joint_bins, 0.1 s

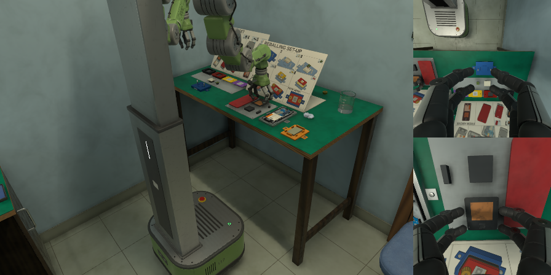R joints -26 19 19 46 149 100 84, 518 14 833, 0 0 -100, -1 100 0, 59, tips 18 -38 138, 18 37 138, -18 38 138, -18 -37 138. L joints 41 -33 91 60 106 164 -26, 352 430 1085, 0 -1 -100, 1 100 -1, 29, tips 18 23 146, 18 -23 146, -18 -22 146, -18 23 146. Torso joints 840. Base. Camera -580 -1045 1585, 47 69 -54, 79 -60 -8

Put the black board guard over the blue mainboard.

128 130 125 126 130 124 130 118 128 128 128 128 128 128 128 128 128 128 128 128 128 128 128 128 128 128 128 60 128 128 128 128 128 128 128 128 128 128 128 128 128 128 128 128
